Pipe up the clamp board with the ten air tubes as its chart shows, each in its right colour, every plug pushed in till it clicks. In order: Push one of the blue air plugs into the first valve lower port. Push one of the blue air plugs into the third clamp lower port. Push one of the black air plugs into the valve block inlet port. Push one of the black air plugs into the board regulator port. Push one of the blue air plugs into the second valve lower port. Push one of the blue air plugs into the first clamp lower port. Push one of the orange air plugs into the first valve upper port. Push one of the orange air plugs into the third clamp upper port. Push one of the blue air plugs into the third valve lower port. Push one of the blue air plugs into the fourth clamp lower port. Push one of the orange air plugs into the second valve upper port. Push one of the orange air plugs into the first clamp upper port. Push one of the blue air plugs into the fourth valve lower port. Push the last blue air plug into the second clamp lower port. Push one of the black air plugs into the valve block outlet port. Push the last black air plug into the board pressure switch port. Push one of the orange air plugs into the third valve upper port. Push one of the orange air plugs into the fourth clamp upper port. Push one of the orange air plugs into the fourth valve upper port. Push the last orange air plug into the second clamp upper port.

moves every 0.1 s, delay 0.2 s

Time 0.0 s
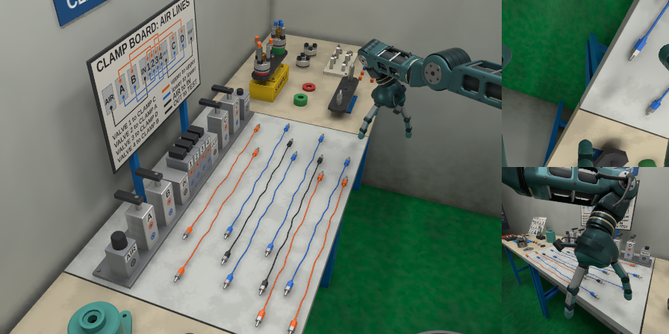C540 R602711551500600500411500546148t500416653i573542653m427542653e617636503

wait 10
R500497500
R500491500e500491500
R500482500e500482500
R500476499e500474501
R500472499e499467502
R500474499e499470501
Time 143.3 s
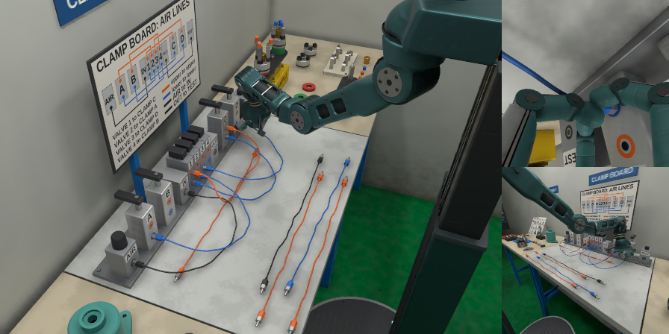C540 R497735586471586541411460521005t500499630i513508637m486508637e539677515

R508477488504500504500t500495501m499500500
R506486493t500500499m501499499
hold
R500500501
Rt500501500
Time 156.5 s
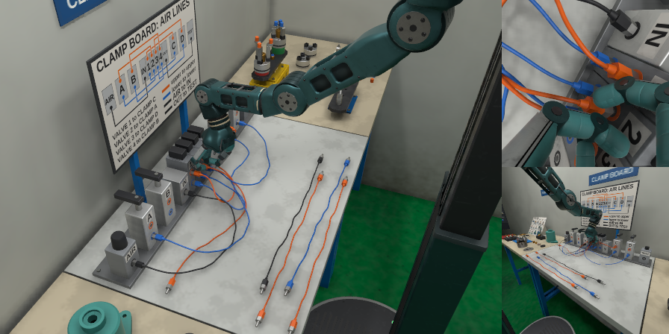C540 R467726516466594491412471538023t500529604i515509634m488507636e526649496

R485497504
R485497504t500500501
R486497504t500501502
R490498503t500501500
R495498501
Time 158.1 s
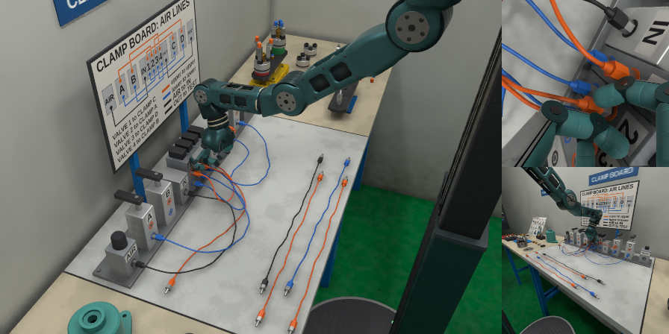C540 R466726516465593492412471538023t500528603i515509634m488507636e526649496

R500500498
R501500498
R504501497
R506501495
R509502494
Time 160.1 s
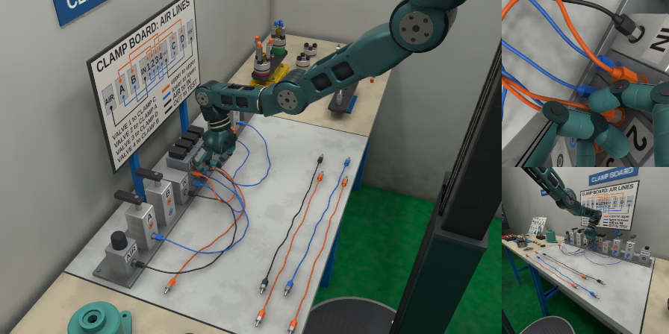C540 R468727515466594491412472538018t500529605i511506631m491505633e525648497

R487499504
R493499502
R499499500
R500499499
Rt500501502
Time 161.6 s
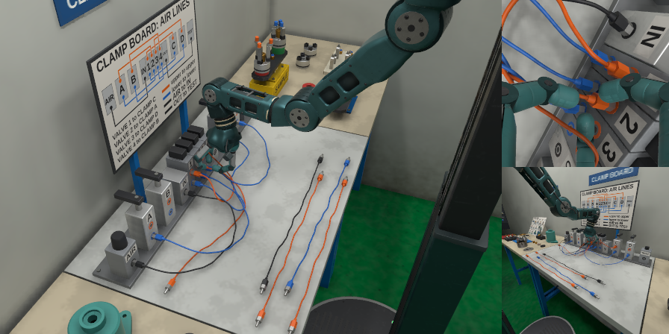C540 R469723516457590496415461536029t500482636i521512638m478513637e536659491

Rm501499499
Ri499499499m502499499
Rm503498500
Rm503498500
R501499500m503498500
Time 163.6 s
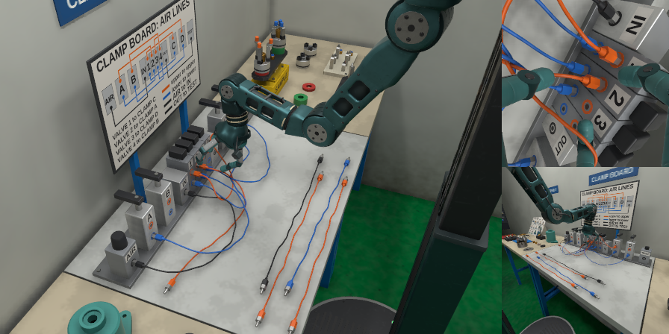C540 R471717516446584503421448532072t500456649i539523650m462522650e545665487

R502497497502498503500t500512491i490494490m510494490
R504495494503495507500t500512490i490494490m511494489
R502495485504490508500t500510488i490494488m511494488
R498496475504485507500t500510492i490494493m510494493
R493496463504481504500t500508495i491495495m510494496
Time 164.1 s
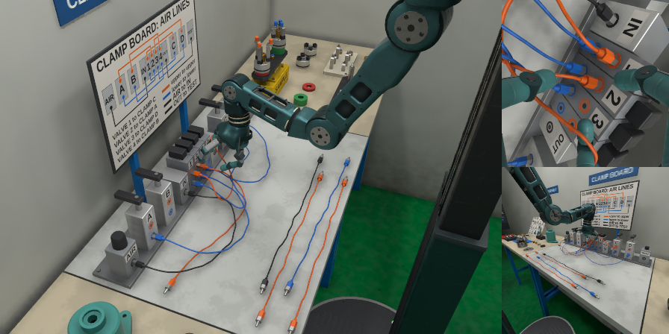C540 R472716515442581503422444529058t500462645i532519644m468518644e548667485

R490496453505479502500i492496498m498501502
R486497444505479501500t500503499
R483496436505478501500t500503500
R480495430505477500500t500504500m508495500
R485499437506480498500t500502501m503498500
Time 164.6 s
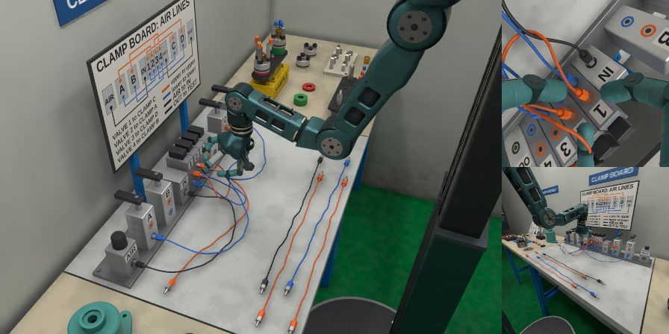C540 R470715500438578491422438504048t500472637i520512636m461523642e552670478

R486500445504481498500t500501498i491495497m511494493
R487499450502482498500t500501499i500500501m501499498
R487500450502482498500t500502499i501501500m504498496
R486500447502481498500t500502501i504502501m505497499
R485502446502481498500m508496499
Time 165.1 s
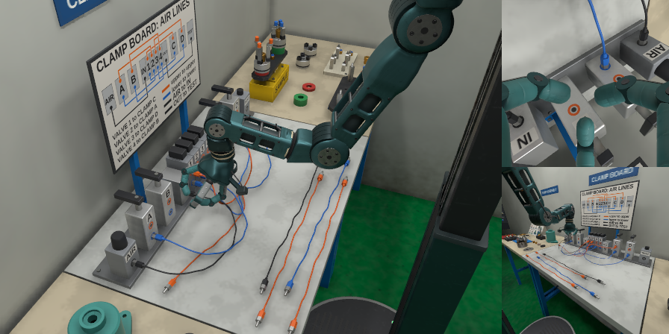C540 R461714466446580475426440470031t500476636i515509635m474515637e545668469

R484503447502481499500t500504498i493496496m506497496
R485504452501480500500t500500499i501500500m501499500
R487504460500480501500t500499500m501499500
R490504472500483501500
R493504482500488501500
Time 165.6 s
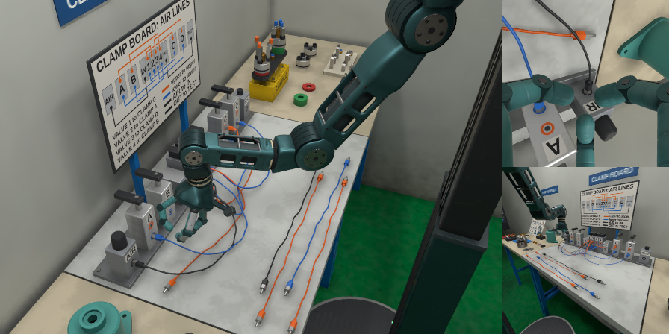C540 R454715438459582461439443444024t500479635i515509634m480512635e532661460

R496503490500493501500
hold
hold
hold
hold
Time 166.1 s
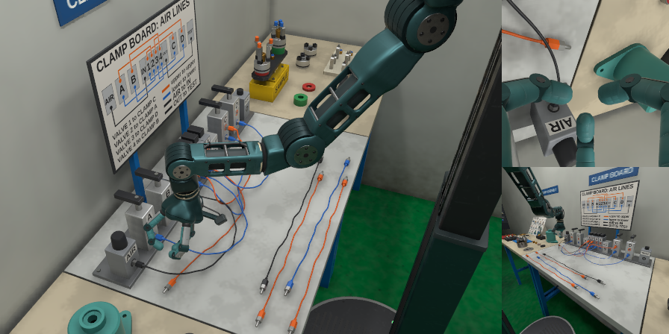C540 R451717428466582454452443433028t500477636i519511636m481511636e527656456

hold
R500502500
R500508500e500507500
R500516500e500516500
R500522500e500522500
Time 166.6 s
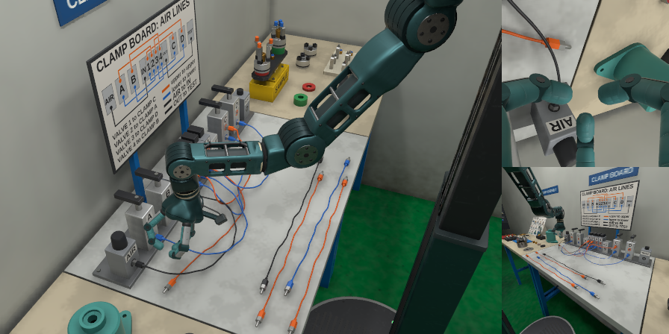C540 R451717429466582454452443434028t500477636i519511636m481511636e527657456

R500523500e500523500
R499520500e500522500
R500513500e500516500
hold
hold
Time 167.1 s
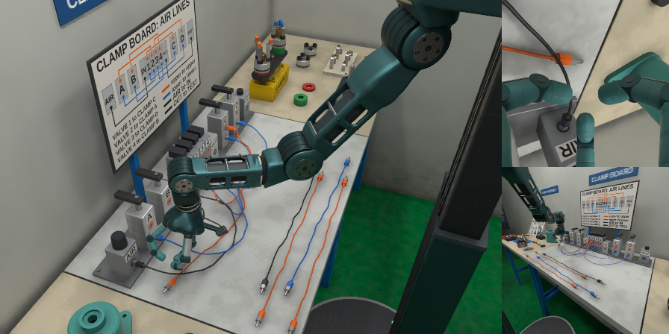C540 R451728429466582454452443434028t500477636i519511636m481511636e527667456

hold
hold
hold
Rt500508505
Rt500507507
R500500500t500512501
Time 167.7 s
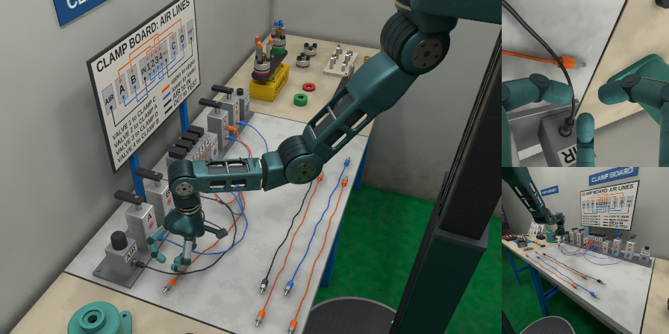C540 R451729429466582454452443434028t500477636i519511636m481511636e527668456

Rt500519490
Rt500519489
Rt500518488
Rt500516486
Rt500515486
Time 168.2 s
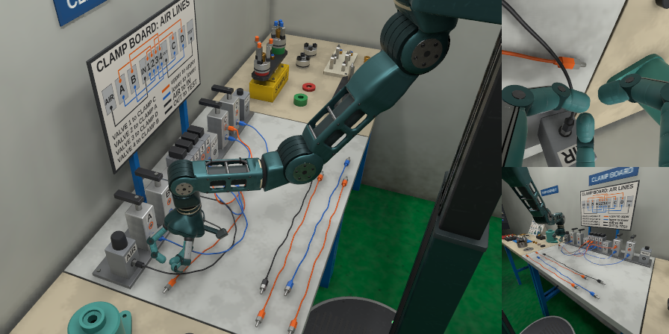C540 R451729429466582454452443434014t500499633i519511636m481511636e527668456

Rt500514487
Rt500512488
Rt500511488
hold
R500502500t500504496
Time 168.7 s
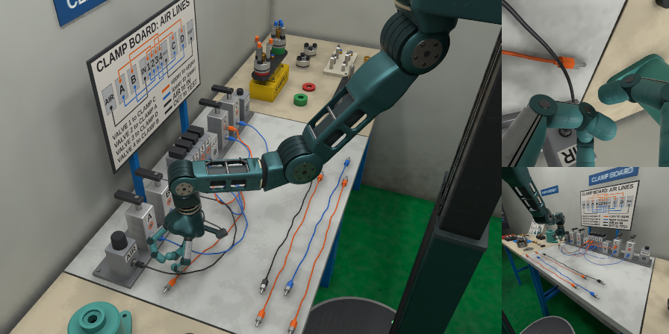C540 R451729429466582454452443434028t500522614i519511636m481511636e527668456

R502512502500502500500
R503524503500503500500
R502533501
R501534499500501500500
R500526498
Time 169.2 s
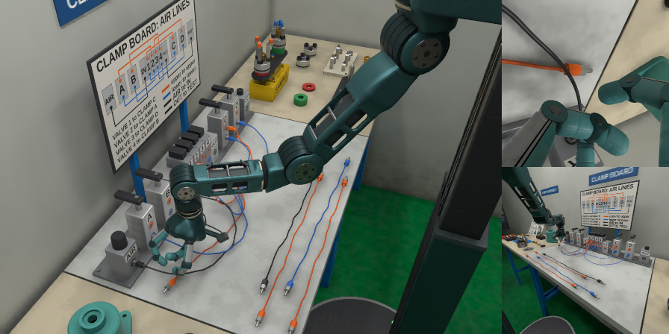C540 R451734429465582454451443435033t500529606i519511636m481511636e527669456

R499516499
R499509500
R500504500
R500501500t500500499
hold
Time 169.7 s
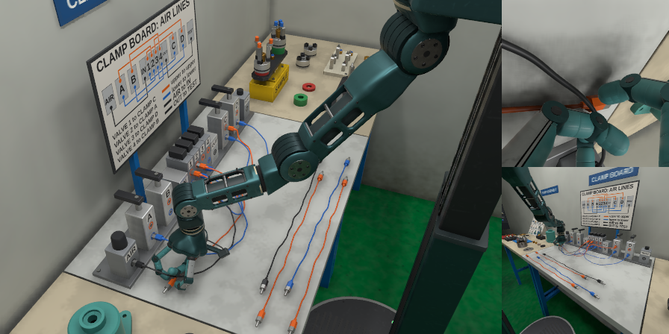C540 R451746429465582454450443435033t500529606i519511636m481511636e524666455

Rt500500501
hold
Ri494496502m506496502
hold
Ri489494492m511494492
Rt500500499i489494492m511494492
Rt500500498i489494491m510494492
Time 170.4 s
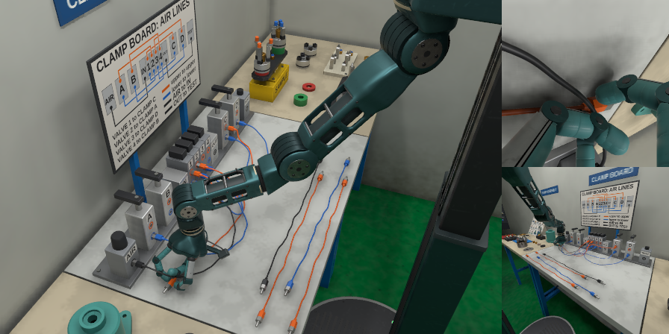C540 R451746429465582455450442435028t500529607i516509638m484509638e523665455

Rt500500499i489494491
hold
Rt500500501
hold
hold
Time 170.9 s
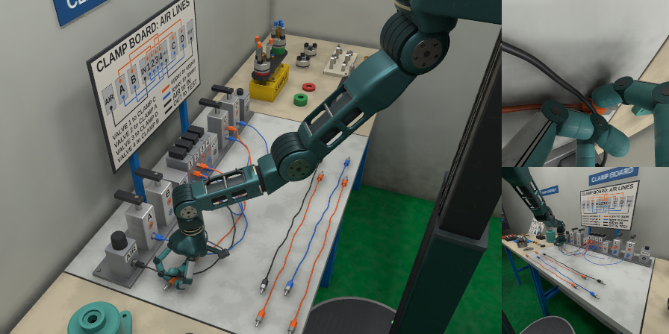C540 R451746429465582455450443435024t500529605i514508635m486508635e523665455

hold
R506495507
R513489514500501501500
R518484520499508500500
R517481521499515500500
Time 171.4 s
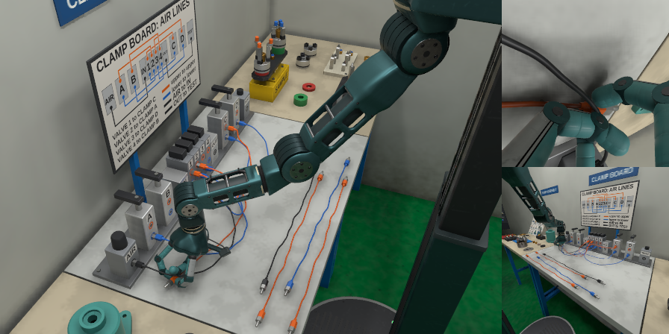C540 R453745431465582455450443435024t500529606i514508635m486508635e525667456

R512482519499518499500
R506484516498518498500
R500485513498518498500
R498487511498518498500
R496487510498519498500
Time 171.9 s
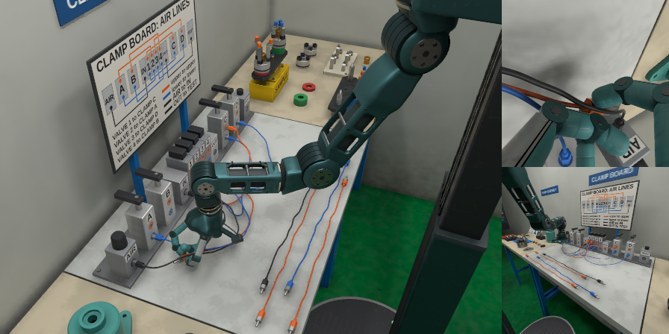C540 R459736440455582464434442452024t500529606i514508635m486508635e538676460

R495486509498519498500
R494486508498518498500
R493488508498517498500
R492489508498518498500
R491489507498518498500
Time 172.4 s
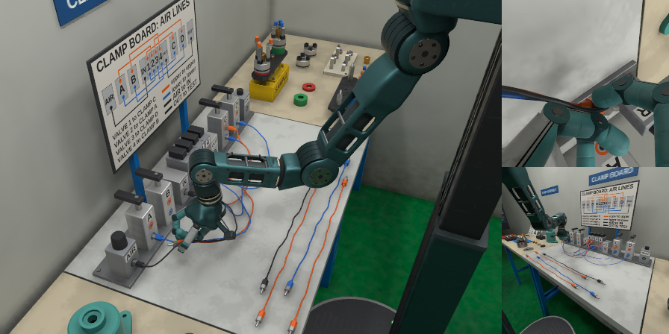C540 R456729446448582478420444479024t500529606i514508635m486508635e538676461

R491489506498518497500
R491491506498518497500
R491492505498518497500
R492494505498518496500
R492496505498518496500
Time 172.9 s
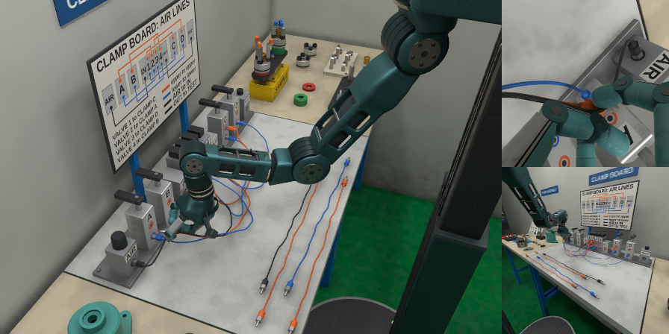C540 R451724449447585493415448509024t500529606i514508635m486508635e533673461

R492499504498517495500
R494501503499514495500
R495503503499510496500
R497507503499505497500
R498508502500502498500
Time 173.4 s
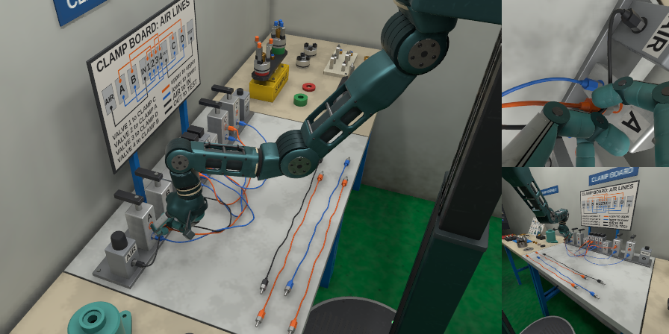C540 R447724452454589506418455535024t500529606i514508635m486508635e525668461

R499506501500500499500
hold
hold
hold
R498500500500503498500
R496499500499505497500
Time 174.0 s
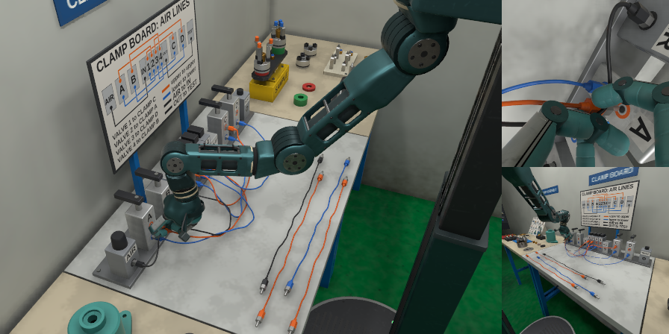C540 R447726452457590507418458538024t500529606i514508635m486508635e523666461

R494499501499504498500
R493500503
R493500503
R493499503
R492499504
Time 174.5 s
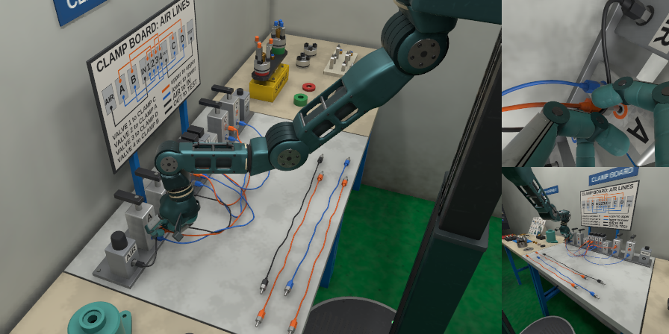C540 R445727453460591508418460542024t500529606i514508635m486508635e519662461

R491499504500500500500
R489499504
R487499505
R486497506
R486497506t500500498
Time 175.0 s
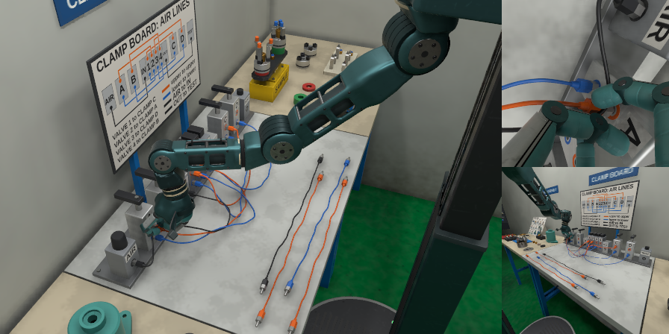C540 R442727454461592508418461542024t500529606i514508634m486508635e515658461

Rt500499497
hold
R497497501t500499497
R501498500t500500499
R504498499t500500501
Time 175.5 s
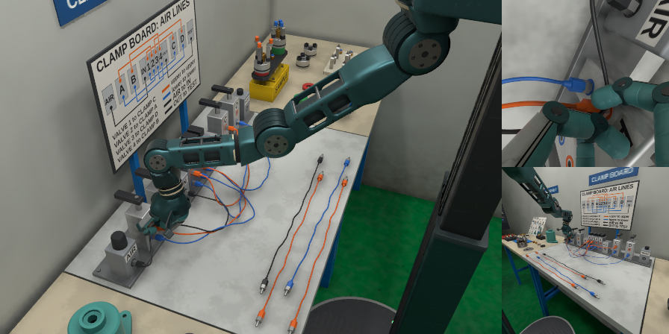C540 R440727455461592508418461542023t500529603i513508634m487508635e512654462

R505499498
R505499498
hold
hold
hold
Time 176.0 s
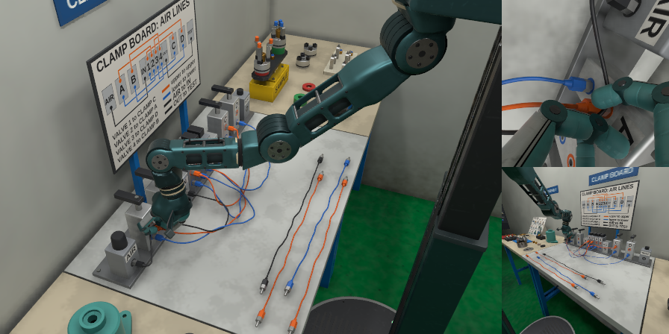C540 R440726455460591508419460542023t500528604i513508635m486508636e515658462

R505498499t500478523i498499503m502499501
R506495499500500501500t500455532i504502503m497502501
R509488498500500504500t500453528i507504502m494503500
R510482497499500507500t500465514i508504500m494503498
R510480498499500509500t500483504i506504500m496502499
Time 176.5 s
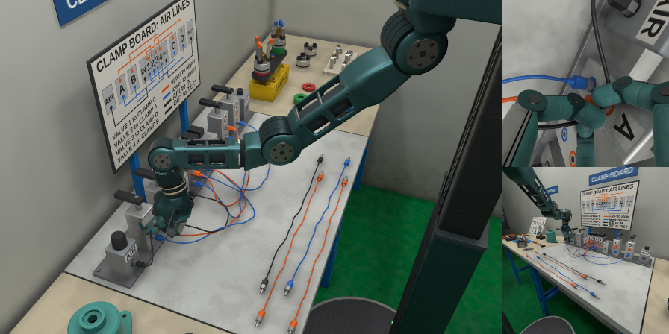C540 R441725454459591508419460542007t500501629i515508637m484509638e516659462

R508481499499500509500t500496501m499501500
R505488499i500500499
R502496500500500502500i498499499
hold
hold
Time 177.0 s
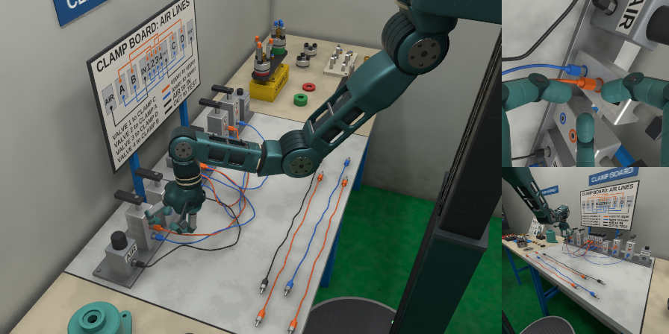C540 R445716453448585507424451543031t500477637i521512637m480511636e527669462

Rt500486507i494496502m506496502
R500499500i507504505m494504505
Ri510506505m490506505
Rt500495502i513507505m487508505
Ri509505504m491505504
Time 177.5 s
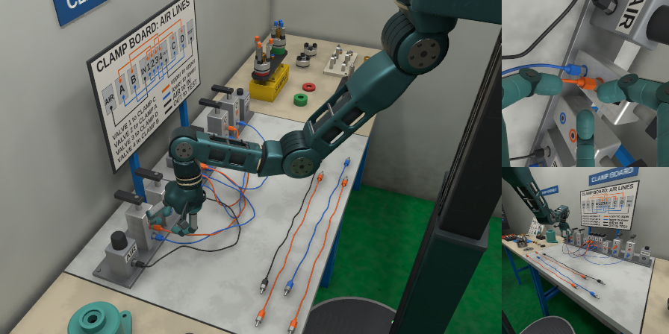C540 R445716453448585507425450543038t500465643i521512640m480512640e527669462

Rt500499501i506503504m494503504
Ri504502504m495503504
Rt500499501i504502503m496503503
Rt500497503i504502503m495503503
Rt500494505i505503503m495503503
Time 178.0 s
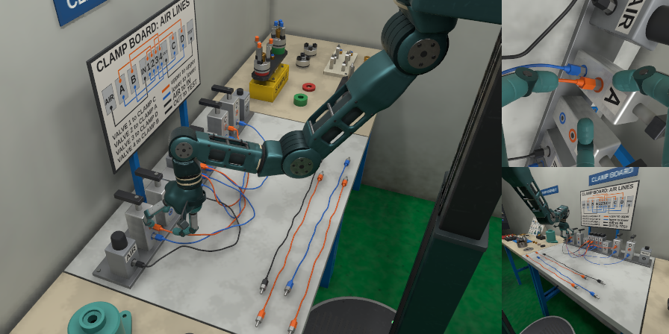C540 R445716453448585507425450543060t500462645i533519646m467519646e527669462

Rt500492505i505503503
Rt500491505i505503503m496502503
R501500500500501501500t500502497i496498496m504498496
R507498501501503503500t500512490i489494488m510494488
R515495503502507506500t500512489i487493486m512493486
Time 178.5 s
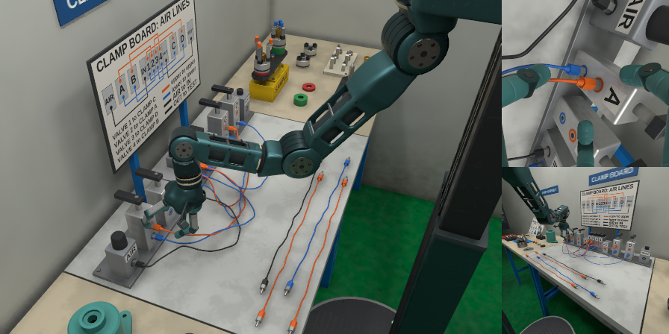C540 R445716453448585507425450543077t500452652i540523651m460523651e527669462

R525496509502512506500t500512489i490494490m510494490
R532499515502516505500t500509494i491495496m509495496
R537502521501517504500i492496499m508495499
R541505526501518503500t500504499i495497500m504497500
R543506529500517502500t500504499m503498500
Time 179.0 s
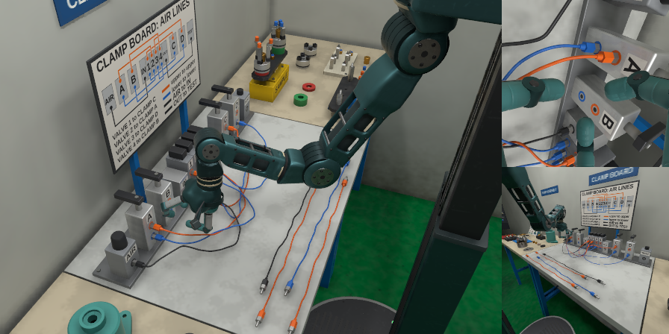C540 R457715458443580520439443554039t500471637i523514637m477514636e539677462

R544506529500516501500t500502500m501500500
R544506530500515500500t500501498i495497497m506497497
R543506530500515500500t500502500i499500500m501500500
R543506530500514500500t500503499i497498499m503498499
R543507530500513499500t500506498i494496497m506497497
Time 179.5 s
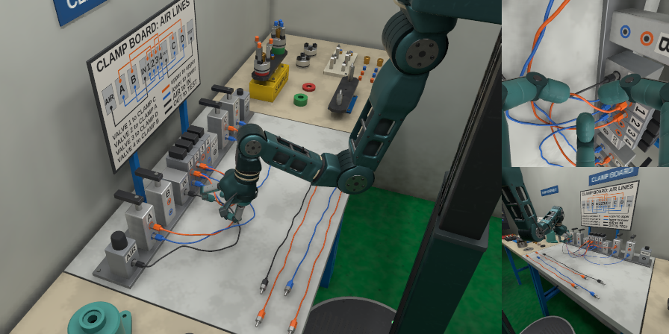C540 R480717474449578536459441570028t500475636i518510635m482510635e561685466

R543507530500513499500t500501500i501500500m499500500
R543506530500513499500t500500501i503502501m497502501
R543506530500513498500m495503503
R543506530500513498500
R542507530500513498500
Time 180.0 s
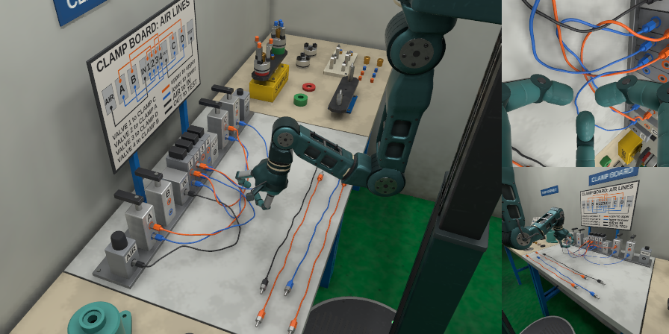C540 R503721490460579546476443578025t500478636i518510635m483510635e581687466

R542507531500512498500
R542507531501512498500
R543507531501513498500
R543507531500513498500
R542507531500513497500
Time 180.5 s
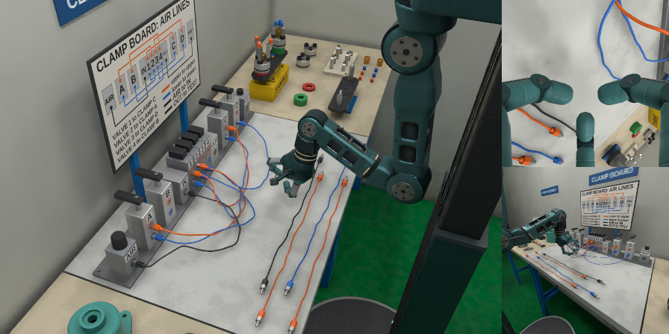C540 R526724507474581553493444582028t500478636i519511636m481511637e593686458

R542507531500513497500
R542507531500514497500
R542507532500514497500
R542508532501514496500
R542508532500516496500
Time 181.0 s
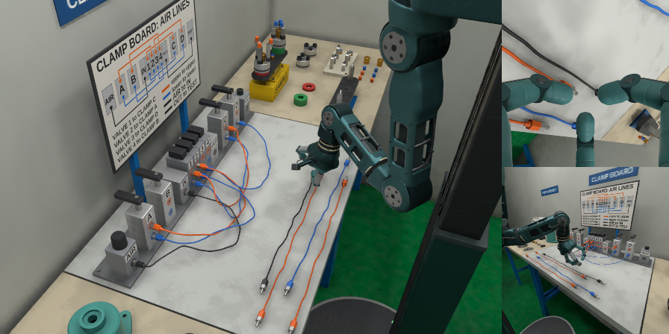C540 R550728523490582556511445583028t500478636i519511636m481511637e590685449

R542508532500517495500
R539507530500517495500
R534506527499517494500
R524505520499513493500
R515504512499508493500
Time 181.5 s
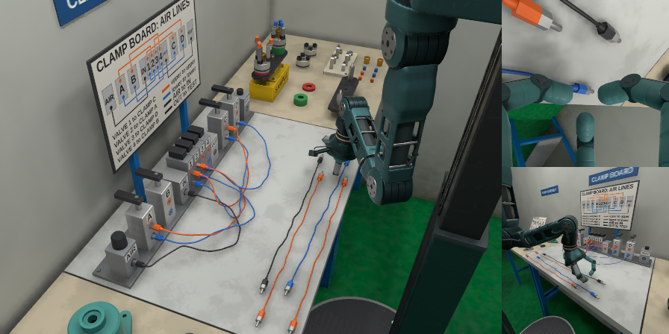C540 R572732539512582556530444577028t500478636i519511636m481511637e581687455

R507502505499504496500
hold
hold
hold
Rt500504506
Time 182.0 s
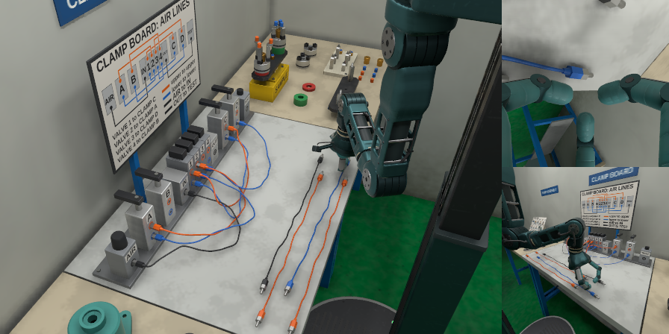C540 R578734543524582552534443574028t500478636i519511636m481511637e580687462

Rt500507508
Rt500510503
Rt500519491
Rt500519490
Rt500518489
Rt500517487
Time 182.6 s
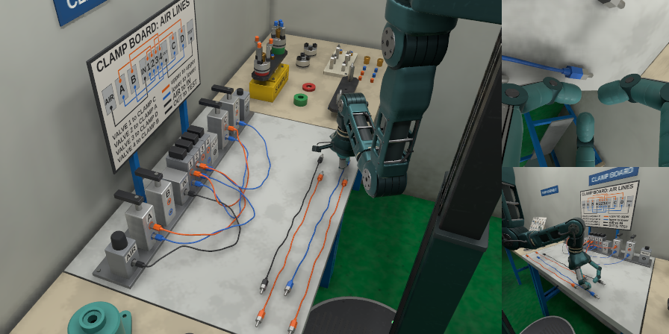C540 R578734544524582552534443574020t500490640i519511636m481511637e580687462

Rt500516486
Rt500515485
Rt500513486
Rt500512487
Rt500508491
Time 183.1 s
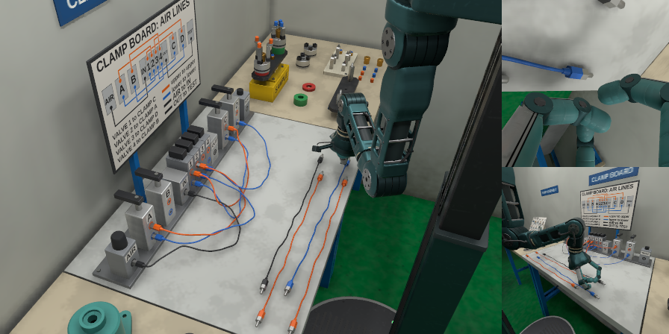C540 R578734544524582552534443574025t500518619i519511636m481511637e580687462

R500503501t500504495
R499517501
R499530502500501500500
R500529501
R500520500t500500501
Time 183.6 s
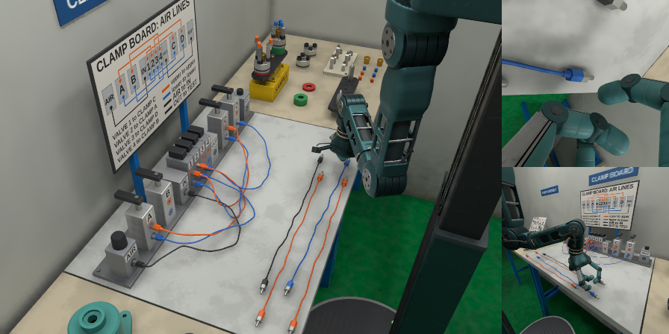C540 R578736544524582552534443574033t500529606i519511636m481511637e580687462

R500511499
R500506500
Rt500500499
Rt500500498
hold
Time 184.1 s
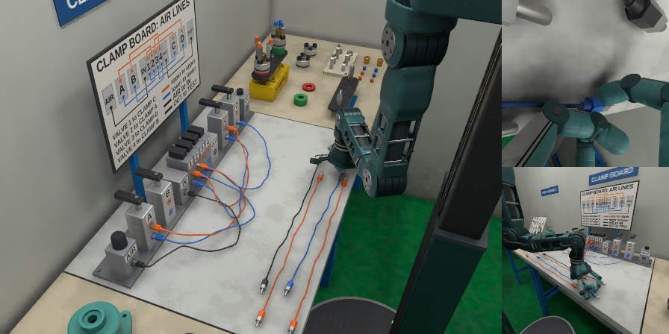C540 R578746544524582552535443574033t500529607i519511636m481511637e580687462

hold
Rt500500501i494496502m506496502
Ri492495499m509495498
Ri489494492m511494492
Ri489494491m511494491
Ri489494491m511494491
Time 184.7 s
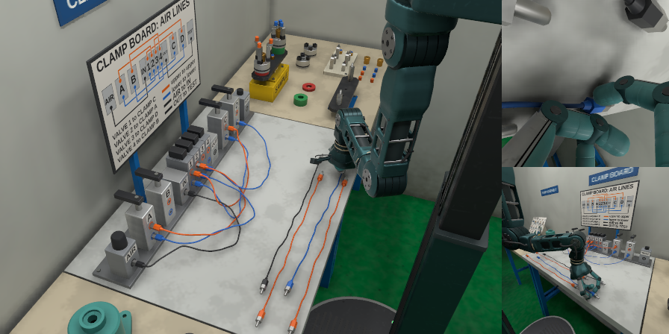C540 R578746544524582552535443574025t500530606i514508637m486508637e580687462

Rt500500498i489494491m511494491
hold
Rt500499498
hold
hold
